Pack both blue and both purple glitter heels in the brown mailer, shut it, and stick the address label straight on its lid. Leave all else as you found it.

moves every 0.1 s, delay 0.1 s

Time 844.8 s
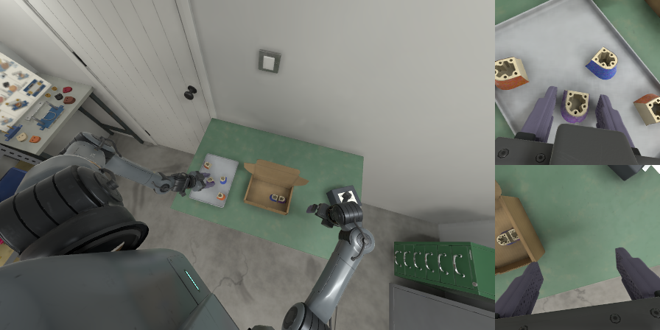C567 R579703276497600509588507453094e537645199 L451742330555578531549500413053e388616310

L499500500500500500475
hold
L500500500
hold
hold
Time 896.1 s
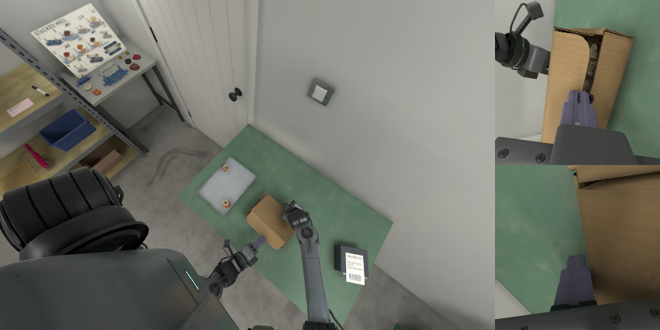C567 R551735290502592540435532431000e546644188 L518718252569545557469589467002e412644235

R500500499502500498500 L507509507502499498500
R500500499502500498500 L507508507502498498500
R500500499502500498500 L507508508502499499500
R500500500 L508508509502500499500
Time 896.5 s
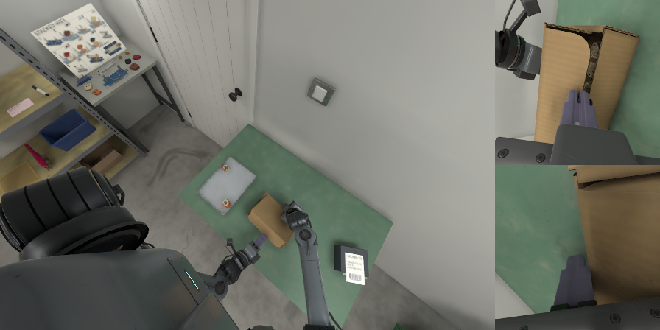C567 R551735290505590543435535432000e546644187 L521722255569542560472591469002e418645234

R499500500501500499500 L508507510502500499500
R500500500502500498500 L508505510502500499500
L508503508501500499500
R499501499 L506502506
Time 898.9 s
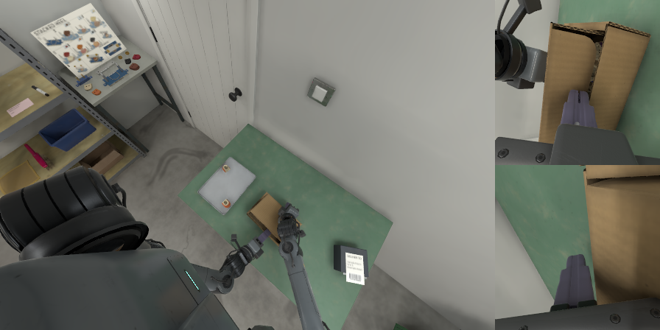C567 R552732291523576561448563442000e546646179 L525726259570539561473592472001e425647235

R499505498508501495500 L501498500
R499505498508501495500 L500499500
R499506498508501495500 L500498500
R499506498507501496500 L499498499
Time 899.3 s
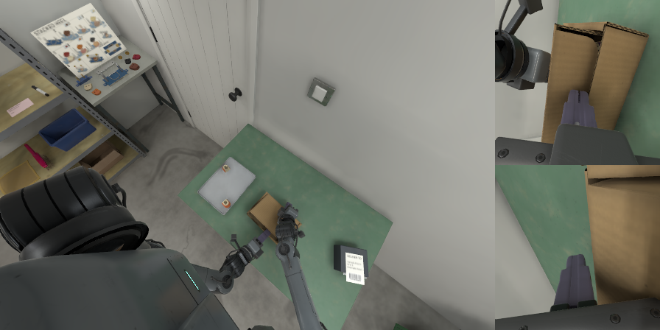C567 R553731292527571565451568446000e545646179 L524726259570539561473592472000e425647235

R499506498506500498500 L498497497
L497497495
L495496494
R500505498504501499500 L493495492
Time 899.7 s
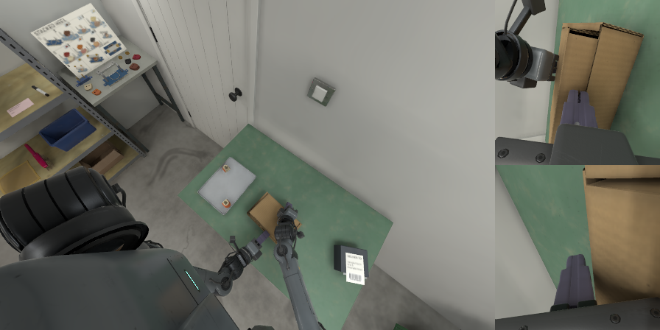C567 R553732292529569567452571448000e544646179 L523726257570538561474592472001e425646234

L491497490
R500502499 L493499492
hold
hold
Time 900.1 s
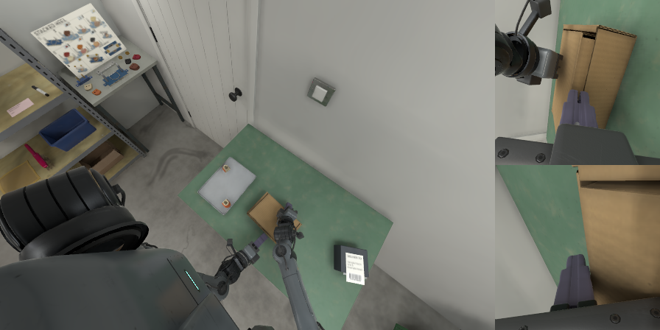C567 R553732292529567568452572449000e543646179 L520724254570538561474592472002e422645233

hold
hold
hold
L499500499
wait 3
R502491501 L500495501498499504495
R505479500502500499530 L502489503495498508500
R509475486504498497500 L504483505493497511500
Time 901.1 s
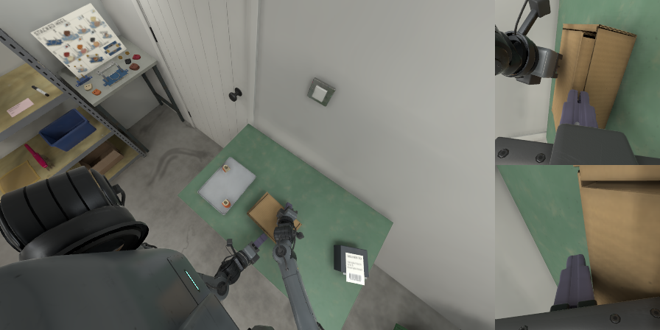C567 R553731291529567568452572449000e544646178 L520724254568540561472592471002e421645233

R510479468506496495500 L504482508491497513500
R509485454507495495500 L505489512489498513500
R507488451508495495500 L505497517488499513500
R507490451508495494500 L506501521488499512500
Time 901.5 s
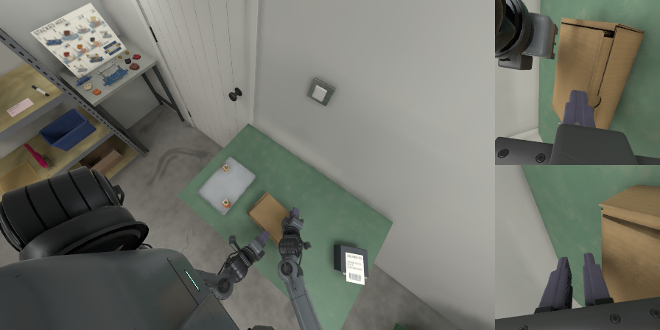C567 R556721280530560574459578453026e551644162 L522717258557560556457580458000e416645234

R507491450507495494500 L505505519489500511500
R509492449507495494500 L503513512493500507500
R512493450508495494500 L501519505497500503500
R517496452507495495500 L500519500499500501500
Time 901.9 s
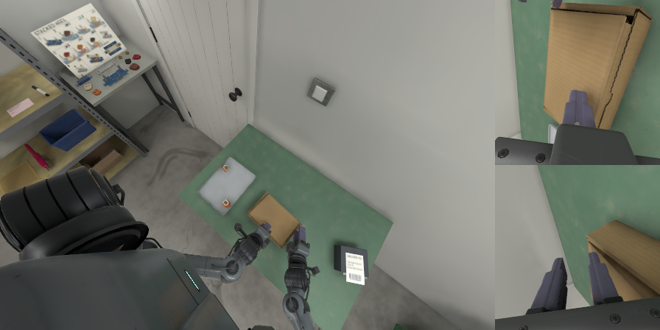C567 R560717258529550582470586459030e556638142 L524720266546575546446566447000e419646237

R524499455506496495500 L500515500
R531502459506496495500 L500512500
R533505461505496496500e510486488 L500510500
R535505462504497497500e509489491 L500507500
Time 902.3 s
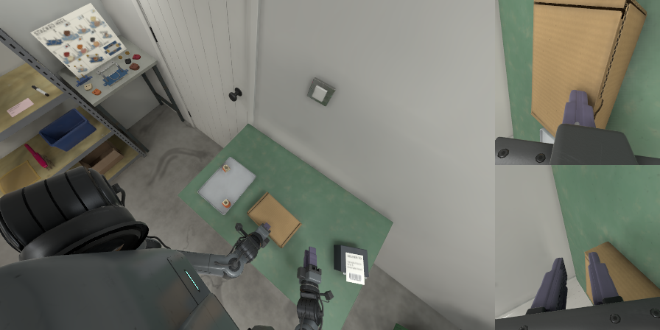C567 R570716238526539588479591465030e560630131 L524726266546576546446565446000e421647238

R536505463505497496500 L500501500
R535506463505497496500 L501489501
R535506463504497497500 L503478503500501500500
R535506463504497497500 L506475507500507500500
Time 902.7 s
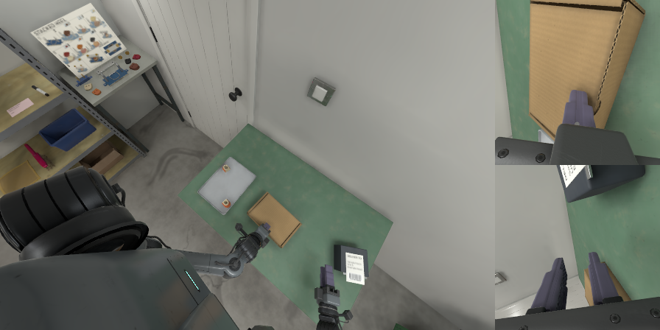C567 R585719222524532592486595471030e562626127 L524726266546576546446565446000e421647238

R536506463504497496500 L508480509500514500500
R534506465505497496500 L508486511500517500500
R535506466505497496500 L508491510500518500500
R533507473504497496500 L507494509500517500500
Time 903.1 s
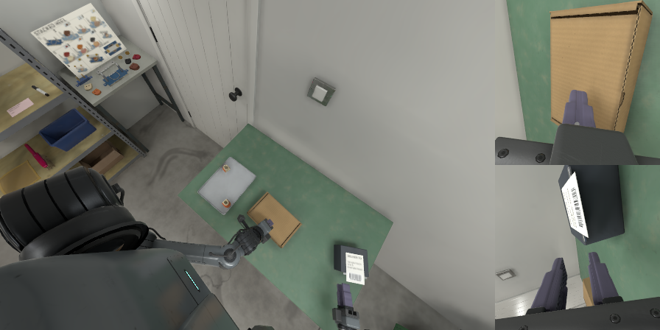C567 R601721205520524595492597477030e559630130 L527717269553576537437565456000e416647246

R530509483502498497500e493523547 L506495509500517500500
R519509500502499499500e500515542 L507494510499518500500
R510507514e503507530 L507494510499518500500
R504504515e502503516 L506495509500518500500
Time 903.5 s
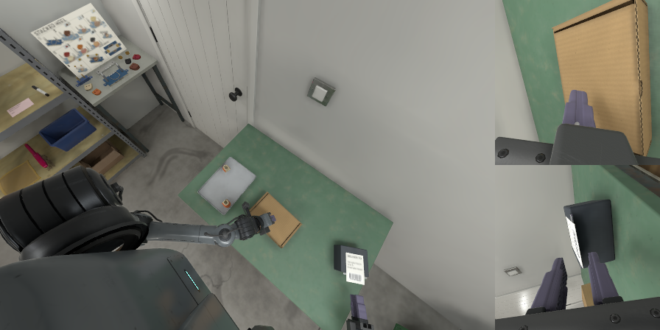C567 R612724198518519597497598482030e556640147 L530714273561577522428564475000e411647258

L506494508500518500500
L506494508499518500500
L506494508499518500500
L506494509500518500500
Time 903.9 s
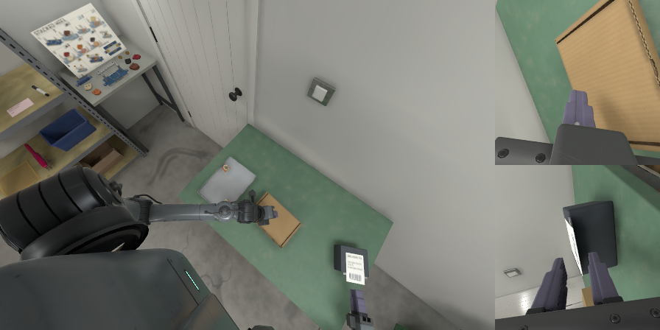C567 R613725201518519597497598482030e556640151 L533712277564577505423564495000e410646270

L506494509500518500500
L506494509499519500500
L505495508499519500500
L505494509500518500500
